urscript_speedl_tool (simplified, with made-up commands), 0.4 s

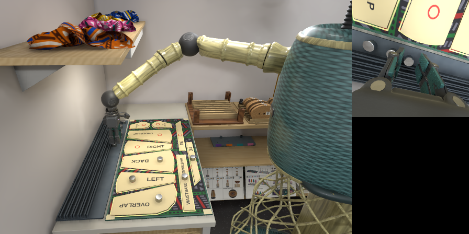R -318 654 970, 0 100 0, 7 0 -100, 39. Base. Camera 1490, 1 47 88, 100 -1 0

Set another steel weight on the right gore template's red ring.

speedl(in_tool([0.002, -0.002, 0.033, 0.00, 0.00, 0.00]), a=5)
rq_move(167)
set_base([0.000, 0.000, 0.000])
